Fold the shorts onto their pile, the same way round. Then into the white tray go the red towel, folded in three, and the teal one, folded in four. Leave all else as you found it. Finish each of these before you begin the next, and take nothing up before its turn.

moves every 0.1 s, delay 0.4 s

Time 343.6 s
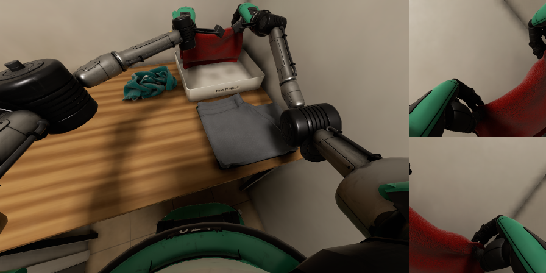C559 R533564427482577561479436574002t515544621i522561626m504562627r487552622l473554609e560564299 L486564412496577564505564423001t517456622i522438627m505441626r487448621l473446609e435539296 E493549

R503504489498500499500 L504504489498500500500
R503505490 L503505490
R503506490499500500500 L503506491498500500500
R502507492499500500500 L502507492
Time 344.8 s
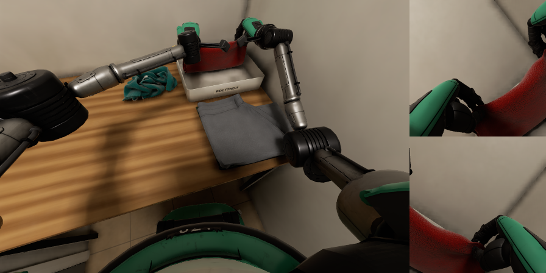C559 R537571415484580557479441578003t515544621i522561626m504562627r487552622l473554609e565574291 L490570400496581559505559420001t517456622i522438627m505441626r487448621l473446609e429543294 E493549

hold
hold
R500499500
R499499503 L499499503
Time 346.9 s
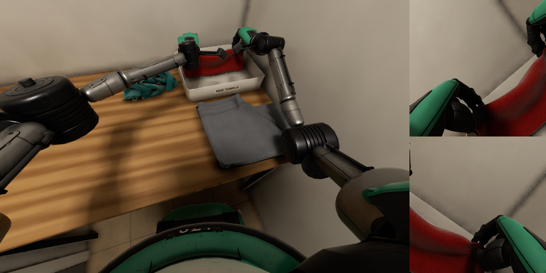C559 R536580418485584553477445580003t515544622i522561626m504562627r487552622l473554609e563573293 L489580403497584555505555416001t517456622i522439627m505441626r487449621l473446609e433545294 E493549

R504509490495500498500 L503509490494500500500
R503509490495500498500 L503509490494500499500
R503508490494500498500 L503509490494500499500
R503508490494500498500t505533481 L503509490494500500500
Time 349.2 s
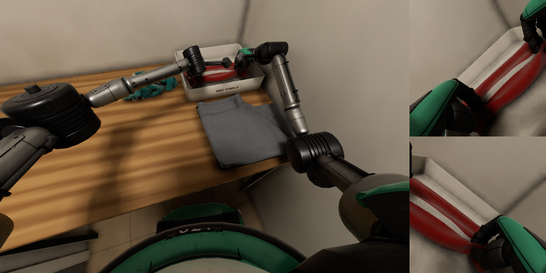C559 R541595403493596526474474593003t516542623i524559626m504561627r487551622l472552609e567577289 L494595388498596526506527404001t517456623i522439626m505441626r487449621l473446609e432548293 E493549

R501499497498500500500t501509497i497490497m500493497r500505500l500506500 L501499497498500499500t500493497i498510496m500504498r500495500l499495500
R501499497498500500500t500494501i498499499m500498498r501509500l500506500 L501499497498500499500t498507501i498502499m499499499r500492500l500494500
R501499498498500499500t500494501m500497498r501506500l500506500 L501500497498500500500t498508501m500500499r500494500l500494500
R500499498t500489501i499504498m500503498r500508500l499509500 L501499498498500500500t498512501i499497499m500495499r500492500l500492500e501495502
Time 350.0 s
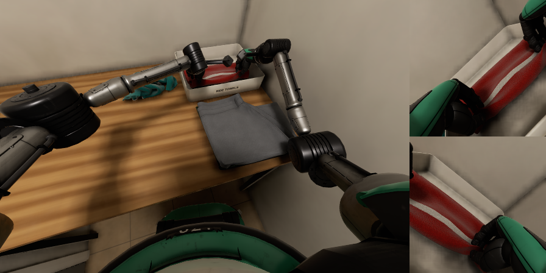C559 R542595399495598519473481594008t515536624i521559626m504559626r488558621l473558609e568576289 L495595384499598520506520402008t515463624i521440626m504441625r487442621l473441609e432548294 E493549

R501499497t500499500i500503501m500503501r500504500l500503500 L501498497t500501500i500497500m500497500r500497500l500497500
R501496497t500494500i500507500m500507500r500507500l500507500 L500495497t500505500i500494500m500493500r500494500l500494500
R501493497t500497500i500503500m500503500r500503500l500503500 L500493498t501502500i500498500m500498500r500498500l500498500
R500488498t500494500i500506500m500506500r500506500l500506500 L501489498t500506500i500495500m500495500r500495500l500495500
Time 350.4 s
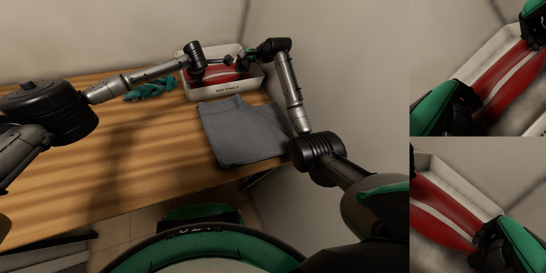C559 R542595399495598518473482595022t515527625i521564625m504564625r488564621l472566609e569576289 L495595384499598519506519402022t515473624i521436625m504436625r487435621l472433609e432546294 E493549

R500486498t500498500i500502500m500502500r500502500l500502500 L501487497t500502500i500498500m500498500r500498500l500498500
R501484497t500496500i500504500m500504500r500504500l500504500 L501484497t500505500i500496500m500496500r500496500l500496500
R501483496r500502500 L500483496t500502500i500498500m500498500r500498500l500498500
R501481496501500501500t500497500i500503500m500503500r500503500l500503500 L501480496501500500500t500503500i500497500m500497500r500497500l500497500
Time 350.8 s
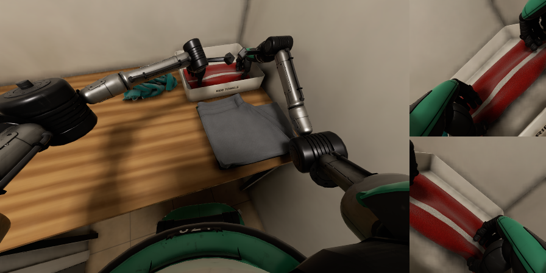C559 R542593397496598517473483595033t515523624i521571625m504571625r488571622l472573609e569576289 L495593383499598518506518402032t515477624i521430625m504429625r487429621l472427609e431546294 E493549

R501478496t500497500i500502500m500502500r500502500l500502500 L501478496l500498500
R501475495502500501500r500502500l500502500 L502476495502500500500t500503500i500498500m500498500r500498500l500498500
R501473495503500501500i500501500m500501500 L501474495503500500500i500498500m500498500r500498500l500498500e495488501
R502474495503500501500i500501500 L501473495503500500500e495487501
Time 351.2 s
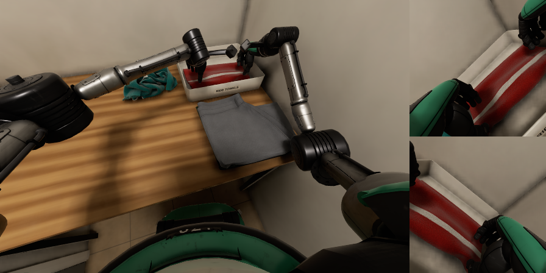C559 R543587396496598517473483595041t515519624i521575625m504575625r488575622l472577609e570575290 L495587381499598518506518402040t515481624i521426625m504426625r487425621l472423609e430544294 E493549

R502476496 L501475495503500500500
R501482496502500500500 L502481496
R501486498 L501487498501500501500
R500492499 L501493499
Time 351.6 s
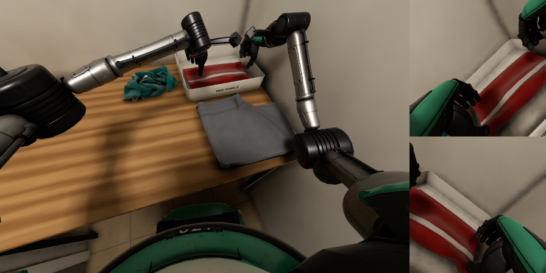C559 R543577395494598520473479594045t514517624i521577625m504577625r487578622l472580609e571574290 L496577380499598521506521402045t515484624i521423625m504423625r487423621l472421609e428540295 E493549

L500497499501500500500
hold
hold
hold
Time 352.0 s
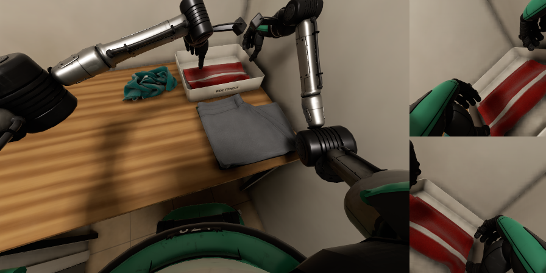C559 R544569393494597523474476593046t514516624i521577625m504577625r487578622l472580609e572572291 L496569378499597524506524403047t515484624i521422625m504422625r487422621l472420609e427537295 E493549

hold
R500497499 L500497500e502503499
R500489499501500501500e500490498 L500489500e507508496
R500479499e500479497 L500480499e512507492
R501473498e500471497 L500474498e515502489
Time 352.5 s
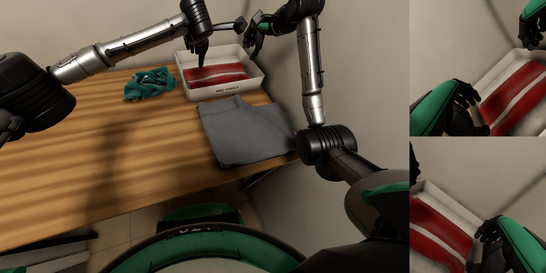C559 R543568393494597523474476593046t514517624i521577625m504577625r487578622l472580609e572572291 L496568378499597525506525403047t515484624i521422625m504422625r487422621l472420609e427537295 E493549

R500471498e500469497 L500472498e516498489
R500475499e500471497 L500476499e515495490
R500480501e500474497 L500481500e514493490
R500483501e499475496 L500484500e514493490
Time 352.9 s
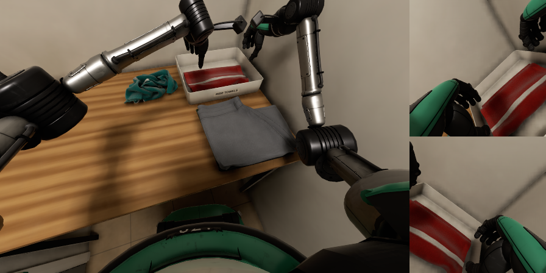C558 R543567395493597524474475593046t514516624i521577625m504577625r487578622l472580609e572571292 L496567380499597525506525403047t515484624i521422625m504422625r487422621l472420609e429543294 E493549

R499485500e499476495 L500486500e515493489
R500490500e499480495 L500491500499500500500e516497489
R500498500e500490497 L500498500e513504492
R500503500499500499500 L500503500e507506497
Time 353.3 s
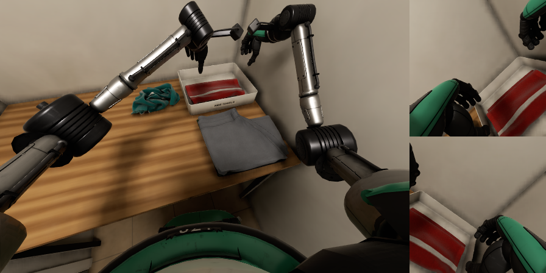C555 R543567399493597524474475593046t514516624i521577625m504577625r487578622l472580609e571570296 L496567384499597525506525403047t515484624i521422625m504422625r487422621l472420609e435552295 E493549

hold
hold
hold
B500501501
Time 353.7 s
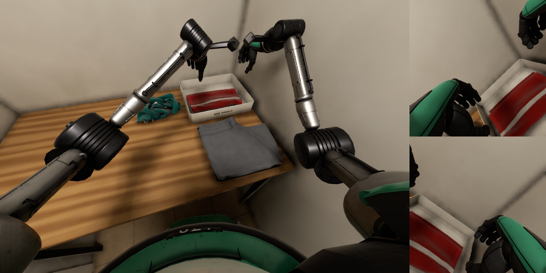C553 R542571402493597524474475593046t514516624i521577625m504577625r487578622l472580609e571570297 L495571387499597524506524403047t515484624i521422625m504422625r487422621l472420609e441559294 E493549

B499508504
B497520509
B496532515
B495542521
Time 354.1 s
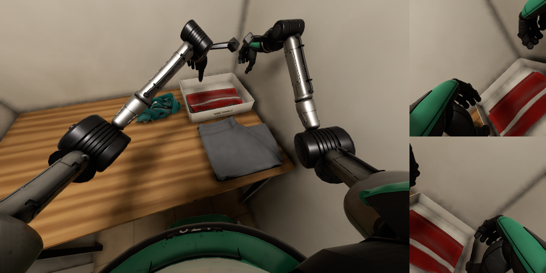C554 R542571402494597523474476593046t514516624i521577625m504577625r487578622l472580609e571570297 L495572387499597524506524403047t515484624i521422625m504422625r487422621l472420609e442559293 E493549

B493550525
B492554527
B493557524
B493554524
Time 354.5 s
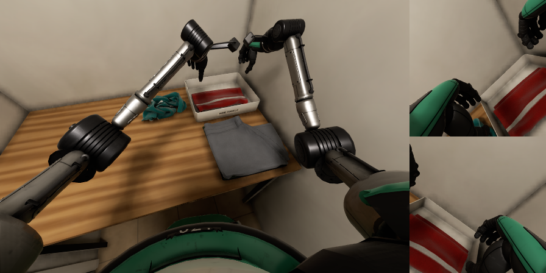C554 R542572402493597523474476593046t514516624i521577625m504577625r487578622l472580609e569570297 L495572387498597524506524403047t515484624i521422625m504422625r487422621l472420609e440559293 E493549

B492547524
B493539521
B495529516
B498517510
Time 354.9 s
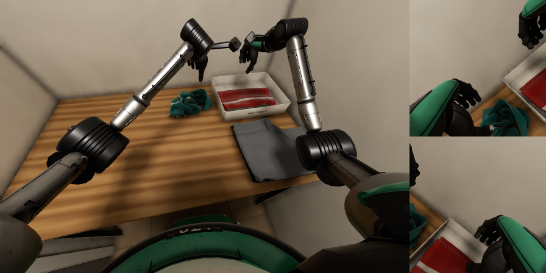C555 R543573397494597521474478594046t514516624i521577625m504577625r487578622l472580609e573571286 L496573382499597523506523403047t515484624i521422625m504422625r487422621l472420609e441560283 E493549

hold
hold
hold
hold
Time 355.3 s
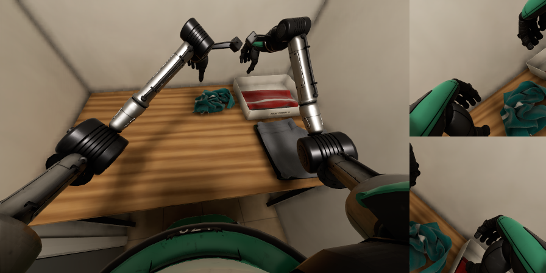C554 R543570397495597523473476593046t515516624i521577625m504577625r487578622l472580609e575572290 L496571382499597525506525403047t515484624i521422625m504422625r487422621l472420609e442561288 E493549

hold
hold
hold
hold
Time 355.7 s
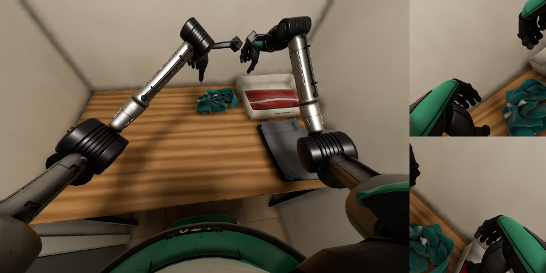C555 R543571396494597523474476593046t515516624i521577625m504577625r487578622l472580609e573572289 L496571381499597524506524403047t515484624i521422625m504422625r487422621l472420609e440561286 E493549

hold
hold
R499500497 L498500497
R496500498 L496500497 B500500498
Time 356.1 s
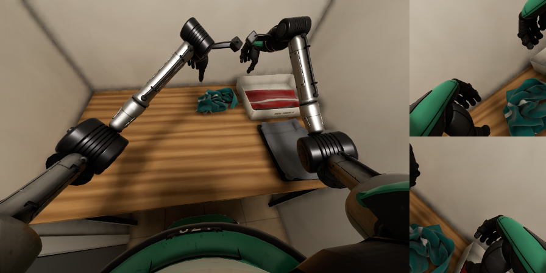C555 R543571396494597523473476593046t515516624i521577625m504577625r487578622l472580609e574572288 L496571381499597524506524403047t515484624i521422625m504422625r487422621l472420609e441561286 E493549

R493501499500499500500 L494501497500499500500 B500499496
R491500499500498500500 L491500497500498500500 B500499493
R487500500500498500500 L488500497500498500500 B500498491
R483500500500498500500 L484500497500498500500 B501498488
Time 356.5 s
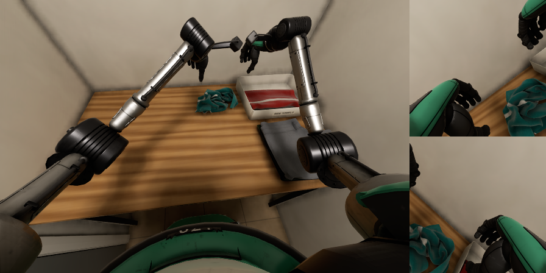C555 R543571396494597523473476593046t515516624i521577625m504577625r487578622l472580609e573572289 L496571381499597525506525403047t515484624i521422625m504422625r487422621l472420609e440561286 E493549

R480501500500497500500 L481500496500497500500 B501497486
R477500501500497500500 L478500496500497500500 B501497484
R474500501500496500500 L476501496500496500500 B500496482
R473500500501496501500 L475500495500496500500 B500496480
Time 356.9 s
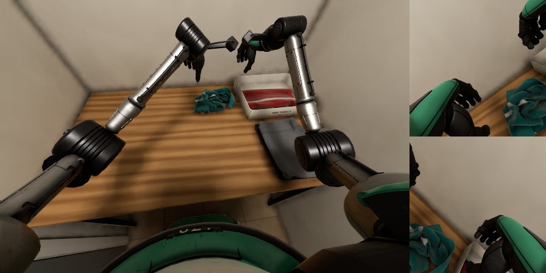C555 R539571397494597523471476593046t515516624i521577625m504577625r487578622l472580609e571571290 L492571381498597524508524403047t515484624i521422625m504422625r487422621l472420609e438562285 E493549

R470500500501496501500 L473499493500496501500 B500496479
R469500500500496500500 L471500492500496501500 B501496478
R467500499500495500500 L470501493500495500500 B501495477
R466500499500495500500 L470501493500495500500e487497498 B501495477
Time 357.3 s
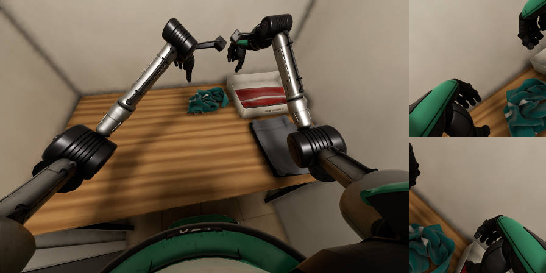C555 R529571398493597522467477592046t515516624i521577625m504577625r487578622l472580609e567570292 L483571380498597524513524404047t515484624i521422625m504422625r487422621l472420609e433564284 E493549

R467500498500495500500 L470500492500495500500 B500495477
R467499497501496500500 L470500491500495500500 B500496477
R467499496501496501500 L470500490500495500500 B501496477
R468499495500495501500 L471500490500496500500 B501496477
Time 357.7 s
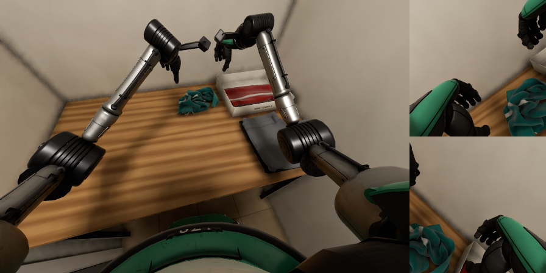C555 R515571399491597522461477589046t515516624i521577625m504577625r487578622l472580609e560568295 L471571378496597524519525405047t515484624i521422625m504422625r487422621l472420609e426566281 E493549

R470500496500495500500 L473501491500496500500 B501495478
R472501496500496500500 L476501491500496500500 B500496480
R475500495500497500500 L478500490500496500500 B500496482
R477500494500497500500 L479499490500497500500 B500497483
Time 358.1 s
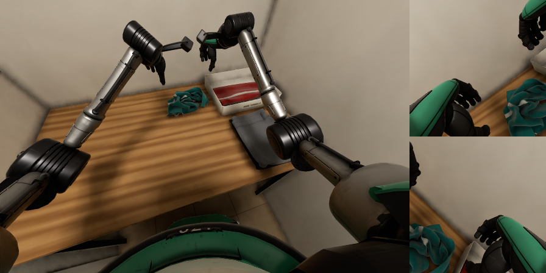C555 R500571399490597521455476586046t515516624i521577625m504577625r487578622l472580609e552566297 L457571375494597524526525407047t515484624i521422625m504422625r487422621l472420609e417567277 E493549

R479499494501497500500 L481500491500497500500 B501497485
R483500495501497501500 L485501493499497500500 B501498488
R487501496 L488500495 B500498490
R490500496500499500500 L491500495500499500500 B500498492
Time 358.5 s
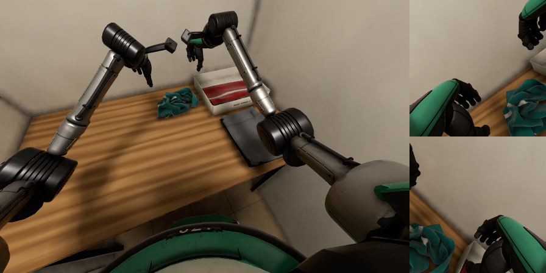C555 R488571398489597520450477583046t515516624i521577625m504577625r487578622l472580609e546562297 L446571372493597524531525408047t515484624i521422625m504422625r487422621l472420609e411569272 E493549

R494499495500499500500 L494500495 B500499495
L497500496500499500500
R500500497
R500500497
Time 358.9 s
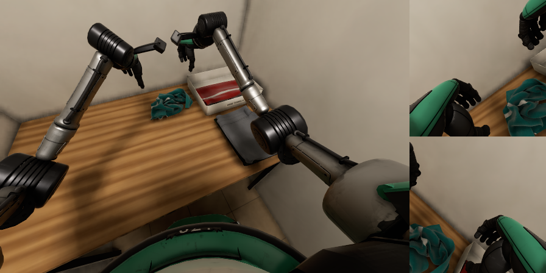C555 R480571397487597520447476581046t515516624i521577625m504577625r487578622l472580609e542561298 L440571369492597523535524409047t515484624i521422625m504422625r487422621l472420609e408569270 E493549

hold
hold
L499503501t501498500r500501500l500501500
L496506506499500500500t500497500i500502500m500503500r500503500l500503500
